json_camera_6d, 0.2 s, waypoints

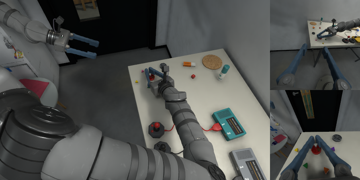R 69 -92 892, -35 -53 77, 92 -36 17, 4. L -188 -186 829, 93 22 28, -4 84 -54, 60. Camera 727, -5 -54 -84
{"right": {"position": [0.069, -0.092, 0.892], "rotation": [-0.189, -0.765, -0.615, 0.916, -0.364, 0.171], "gripper": 0.004}, "left": {"position": [-0.188, -0.186, 0.829], "rotation": [0.358, -0.495, -0.791, -0.039, 0.839, -0.542], "gripper": 0.060}}

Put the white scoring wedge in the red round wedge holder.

{"right": {"position": [0.069, -0.095, 0.887], "rotation": [-0.178, -0.768, -0.615, 0.919, -0.353, 0.174], "gripper": 0.000}, "left": {"position": [-0.188, -0.186, 0.829], "rotation": [0.359, -0.495, -0.791, -0.039, 0.839, -0.543], "gripper": 0.060}}
